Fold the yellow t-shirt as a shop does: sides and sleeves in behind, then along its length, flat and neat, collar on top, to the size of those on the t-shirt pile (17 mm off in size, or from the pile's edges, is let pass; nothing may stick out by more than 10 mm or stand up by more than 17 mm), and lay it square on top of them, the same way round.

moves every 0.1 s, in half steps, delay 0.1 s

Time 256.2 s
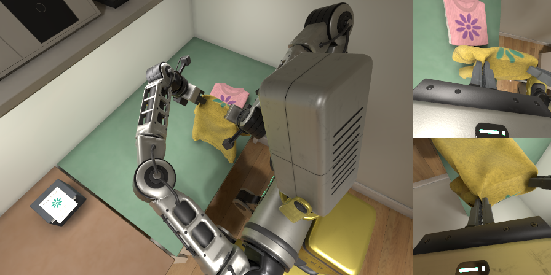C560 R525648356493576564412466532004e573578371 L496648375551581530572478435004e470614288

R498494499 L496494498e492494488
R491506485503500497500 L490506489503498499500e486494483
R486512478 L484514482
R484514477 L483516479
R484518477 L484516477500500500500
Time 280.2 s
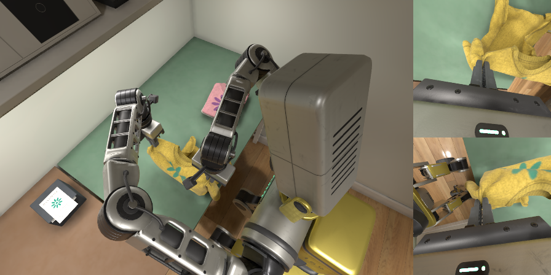C560 R502663306494600504417493555004e533605371 L454663338507600495583491445004e461606270

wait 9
R500498500 L500498500e504492502
R500490500e498488499 L500490500e504484502
R500478500e498476499 L500478500e502476501
R500466500e498466499 L500466500e499466502
R500456500e500458500 L498456499e502458501
R500446500e503454499 L498446499e504454502
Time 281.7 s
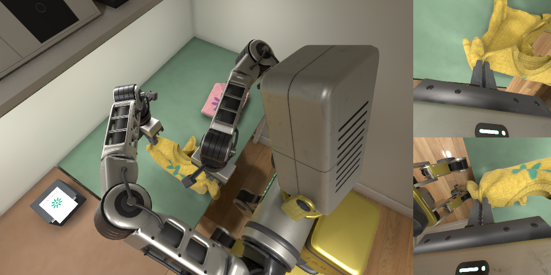C560 R502657306494600504417493555004e533598371 L454657338507600495583491445004e462598270

R500450500e501456498 L500450500e502458501
R500458500e500458500 L502458501e499460502
R500462500e498460499 L500462500e499460502
R500460500e498460499 L500460500e500458500
R500458500e500458500 L500458500e500458500
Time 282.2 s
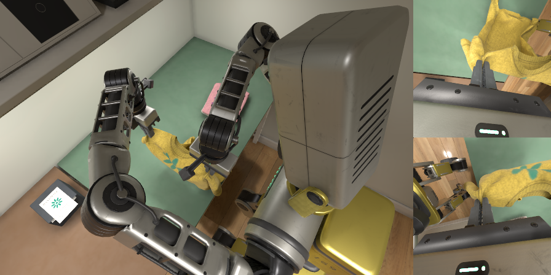C560 R502644306494600504417493555004e534587371 L454645338507600495583491445004e462587270

R500458500e500458500 L500458500e502458501
R500462500e500460500 L500462500e500460500
R500460500e500460500 L500460500e500460500
R500462500e498460499 L500460500e500460500
R500462500e498460499 L500460500e500460500
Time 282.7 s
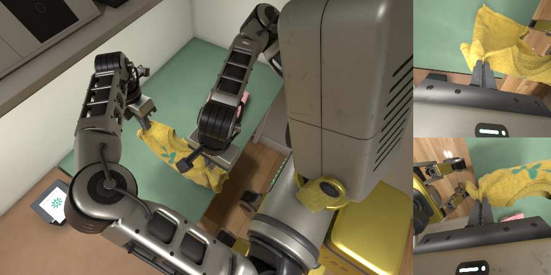C560 R502633306494600504417493555004e534576371 L454633338507600495583491445004e462575270

R500460500e500460500 L500460500e500460500
R500460500e500460500 L500462500e500462500
R500466500e498462499 L500466500e499462502
R500478500e496470500 L500478500e497468501
R501490498 L500490500
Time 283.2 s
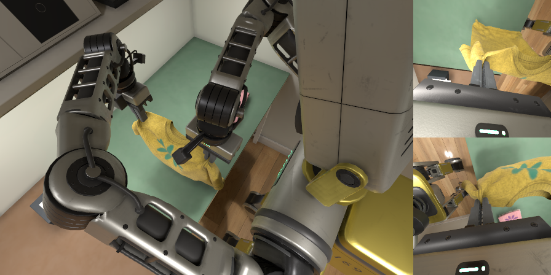C560 R502624306494600504417493555004e534567371 L454624338507600495583491445004e462567270

hold
hold
hold
hold
hold
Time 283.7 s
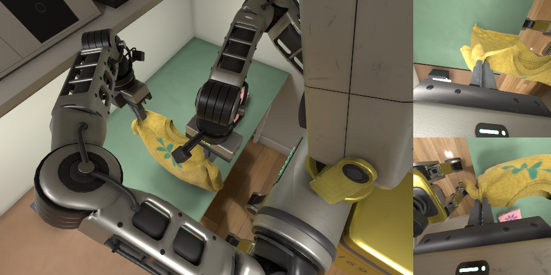C560 R502623306494600504417493555004e533565371 L454623338507600495583491445004e462565270

hold
hold
hold
R502488505503500499500 L501488503502500501500
R505474509504500495500 L501476507505502502500
R506468511504500495500 L504468511510502502500
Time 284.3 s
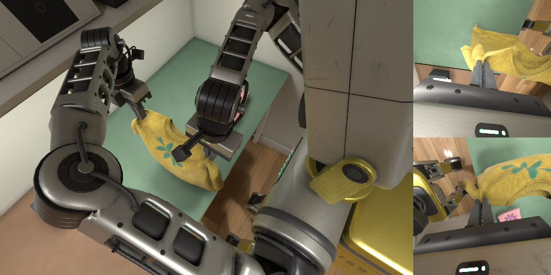C560 R502620307495600505417493555004e534564370 L454621339507600497583493445004e462564269

R506466511504500495500 L506466511510500502500
R507464514505500494500 L507464514510498502500
R509462515507500494500 L508462517510500502500
R508464517507500494500 L507462519512500503500
R509464519507500494500 L509462519512500503500
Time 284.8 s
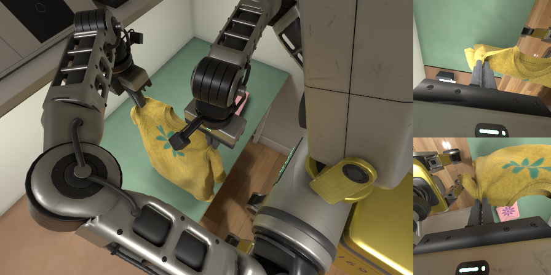C560 R504611311500599510416494555004e536560370 L456611343504600507583500445004e464560268

R511464520505500494500 L509464519513500501500
R510466522507500494500 L512466523513498501500
R512470523508500493500e521472497 L511470525513498501500
R513474524508500493500e529462494 L513474526513498501500
R514478526508500493500e531464494 L513478526513500501500
